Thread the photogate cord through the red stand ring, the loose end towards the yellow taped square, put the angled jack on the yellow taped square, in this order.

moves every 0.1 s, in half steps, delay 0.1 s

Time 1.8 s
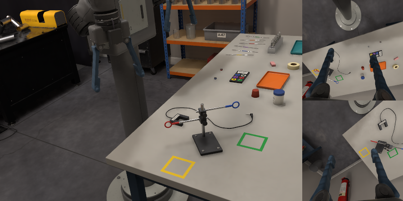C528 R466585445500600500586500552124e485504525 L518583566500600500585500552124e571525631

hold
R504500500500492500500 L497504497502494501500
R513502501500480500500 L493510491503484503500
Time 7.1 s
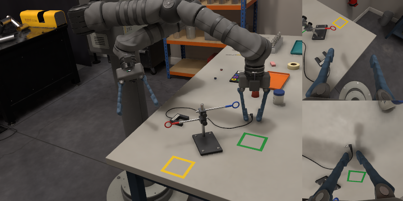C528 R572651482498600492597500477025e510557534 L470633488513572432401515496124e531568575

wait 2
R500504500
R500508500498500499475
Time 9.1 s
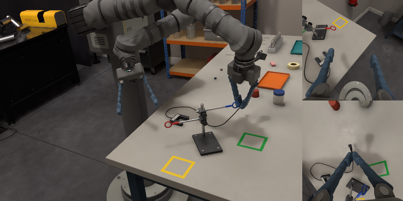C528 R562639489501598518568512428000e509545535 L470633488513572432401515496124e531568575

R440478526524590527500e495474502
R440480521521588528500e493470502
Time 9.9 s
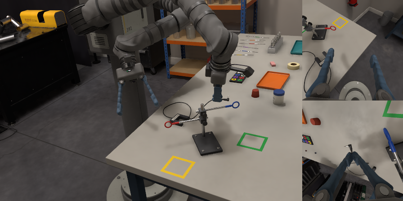C528 R541633495499593537466535413000e506535536 L470633488513572432401515496124e531568575

R434496498503588536500e490472498
R434496493501588535500e490472498
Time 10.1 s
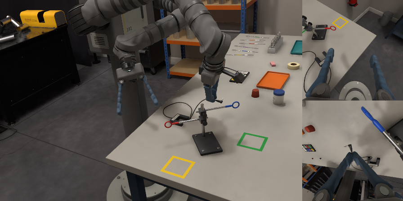C528 R534632495499592539436530429000e505531536 L470633488513572432401515496124e531568575

R433498491499588534500e488470497
R434498487498588533500e486468497
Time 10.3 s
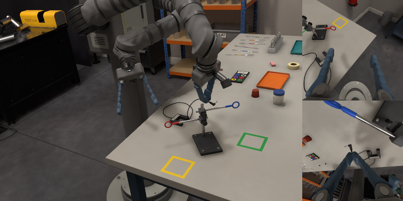C528 R530632494500592539422524443000e504530535 L470633488513572432401515496124e531568575

R434502483494590532500e487470501
R433502478490590531500e485466500
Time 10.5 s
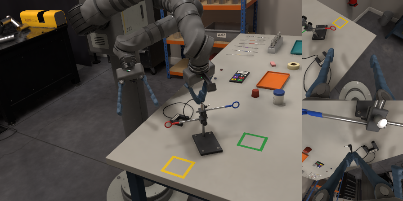C528 R523632493502593537405514471000e503525535 L470633488513572432401515496124e531568575

R429504472487590527500e486466503
R430504466485590522500e480462501
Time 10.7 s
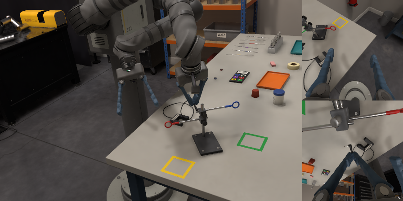C528 R519632491503594535401507490000e502524535 L470633488513572432401515496124e531568575

R430506459481592516500e479458498
R432506454477590510500e477458499
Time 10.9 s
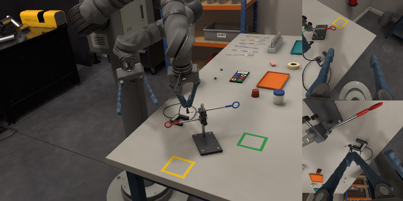C528 R512633487507596527403500522000e500519535 L470633488513572432401515496124e531568575

R434508448473586502500e480460503
R440508446472576495500e486472507
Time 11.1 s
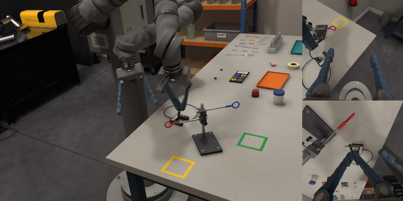C528 R506634483511598518411502546000e498516535 L470633488513572432401515496124e531568575

R450508448471564491500e486474503
R460504454472550489500e480472496
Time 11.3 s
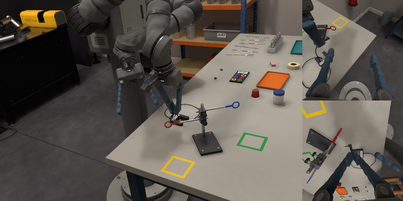C528 R503634479515598510420506560000e497515535 L470633488513572432401515496124e531568575

R470504467478534491500e483476495
R479502477483522493500
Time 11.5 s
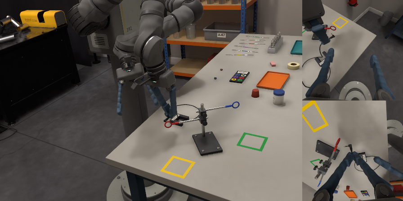C528 R499635475520598498431515571000e495511534 L470633488513572432401515496124e531568575

hold
hold
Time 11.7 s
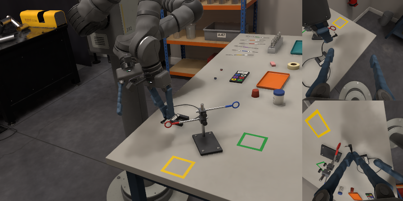C528 R498635473521598494435519573000e494510534 L470633488513572432401515496124e531568575

hold
R500500500
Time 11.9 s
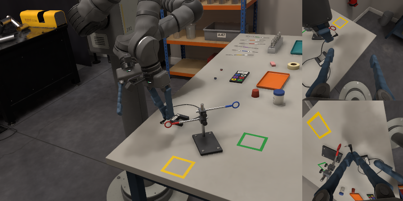C528 R498635473521597493435519573000e494510534 L470633488513572432401515496124e531568575

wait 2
R503498497
R507496494 L500500500500500500460
R513494490 L500500500500500500460
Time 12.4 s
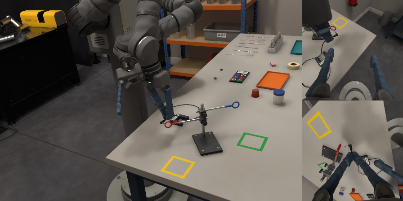C528 R498635473521597493435519573000e494511534 L470633488513572432401515496124e531568575

R517494485500498500500 L500500500500500500460
R518494481
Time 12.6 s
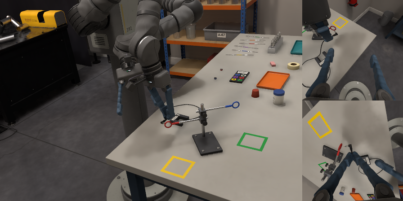C528 R499634472521598493435519573000e495511534 L470633488513572432401515496120e531568575

R516496481498496499500 L501500498500500500460
R516496481496492499500 L503500499500502500460
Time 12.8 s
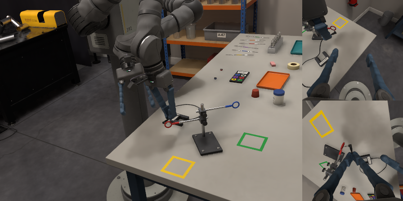C528 R500634471521598494434519573000e495511534 L470633488513572432401515496085e531568575

R514496482494486500500 L507500498499506502460
R508498486492476499500 L517498500500510504460
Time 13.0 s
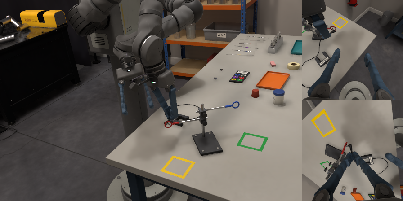C528 R502633469522597493433520571000e495512533 L470633487513572432401515497077e532569575

R499500491487466499500 L528496500502514507460
R493502497486458499500e476478478 L539496500503518508480
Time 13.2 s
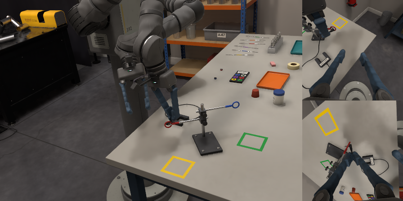C528 R503633468522597492428522566000e494511532 L472633487510573432401514500038e535569577

R488502502486456499500e476478478 L540496501503520510500
R488504502486454499500e479482481 L542496502503522510500
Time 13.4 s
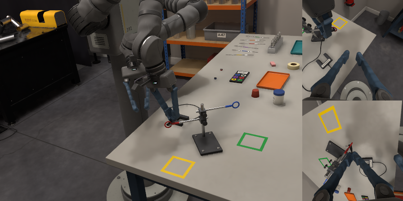C528 R502633468523597491422524558000e493510531 L474632487506573432401512504024e538570578

R487504501486454499500e487490484 L542494502502522512500
R487504499486454499500e487494484 L542494502503522510500
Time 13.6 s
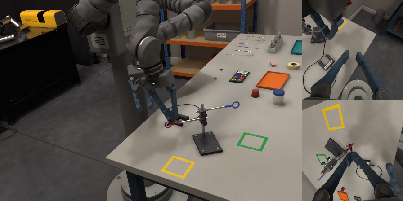C528 R501634468526596490414527543000e490508529 L479632488499574433401509511024e545572584

R484502496486456499500e487494480 L542494502503522510500
R484502492486456499500e484494476 L540496501503520510500
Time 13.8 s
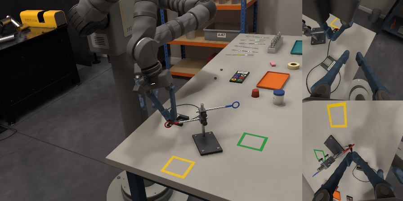C528 R500634468527596490409529530000e489508527 L482631488492574433402506518024e550573588

R484502487486458499500e489500479 L540496503505520510500
R485502488488464497500e498506484 L532496502503516508500
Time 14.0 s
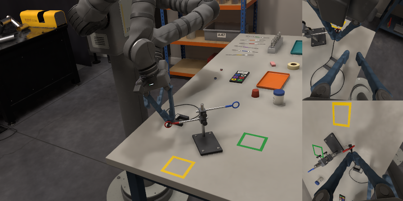C528 R498634467529595489406531517000e488507525 L485631488486574435403503523024e553573591

R488500491490472498500e503510493 L523496501502512505500
Re503508497
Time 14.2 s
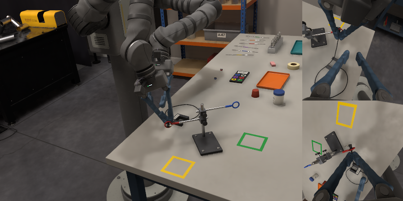C528 R497634466531594489405532506000e488508524 L488631488482575436404500528024e555573593

R497500497
hold
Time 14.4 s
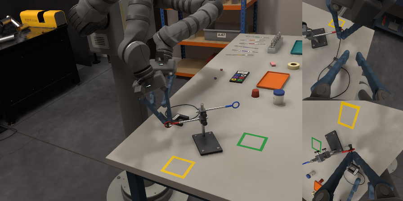C528 R497634466532594489405532501000e489508524 L489631488480575437405500530024e555573593

hold
hold
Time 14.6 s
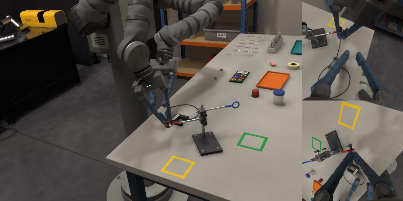C528 R497634465532594489405532501000e489508524 L489631488480575437405499530024e556573593

L511502494504504501500
L522504483509510506500
L538506470515516510500
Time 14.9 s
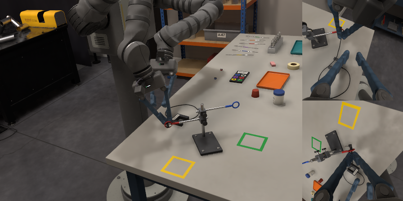C528 R497634465532594489405532501000e489508524 L490631488479575438405499531024e556573593

L548508459518520514500
L553510454520522514500
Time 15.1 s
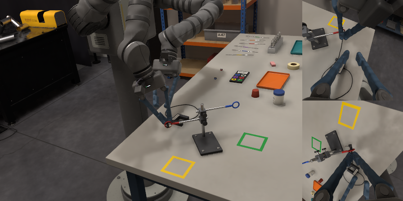C528 R497634466532594489405532501000e489508524 L493632485474578443407494535024e555573592

L548512454518524514500
L529514460513520510500
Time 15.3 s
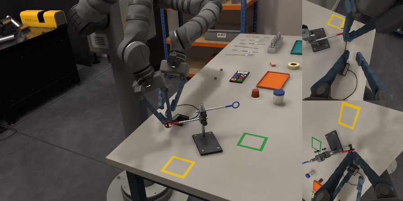C528 R497634466532594489405532501000e489508524 L497632482469579447409490539024e554573591

L512520468509514506500
L497524475
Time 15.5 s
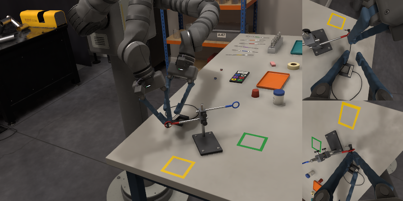C528 R497634465532594489405532501000e489508524 L501634478461580455412484545024e548575587

L491526479502502501500
L490520483
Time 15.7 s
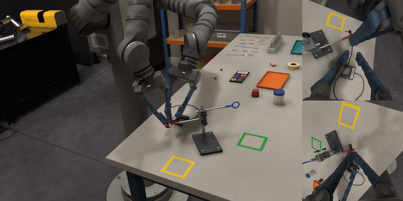C528 R497634466532594489405532501000e489508524 L500636476460581456413482547024e545576585

L492514488
L494508493
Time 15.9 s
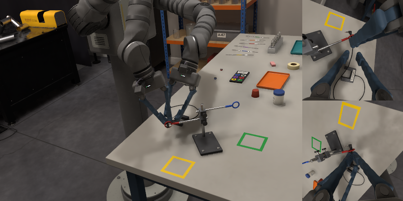C528 R497634465532594489405532501000e489508524 L500637475460581457413482547024e544576584

hold
L501502498
